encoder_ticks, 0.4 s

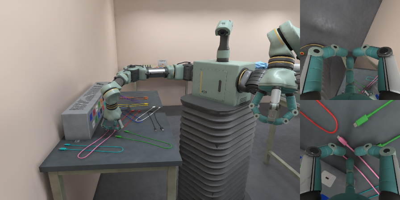R joints 92 32 -102 76 -133 120 134, 556 -287 32, -15 -28 -95, 65 69 -30, 22, tips 0 -19 132, 16 10 133, -16 9 133. L joints 132 73 -101 119 -129 125 20, 420 410 269, 35 13 -93, 87 32 38, 12, tips 0 14 132, 12 -7 132, -12 -7 133. Torso joints 273. Base. Camera 959 586 487, -57 -76 -30, -80 60 -2
3095,2416,892,2909,535,3417,3577,22,0,-19,132,16,10,133,-16,9,133,3554,2878,899,3404,579,3471,2279,12,0,14,132,12,-7,132,-12,-7,133,273,0,0,2048

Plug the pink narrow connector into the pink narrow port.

3115,2316,775,2687,576,3530,3409,7,0,-13,130,7,4,128,-6,4,128,3555,2879,900,3405,579,3471,2279,13,0,14,133,12,-7,133,-12,-7,133,273,0,0,2048
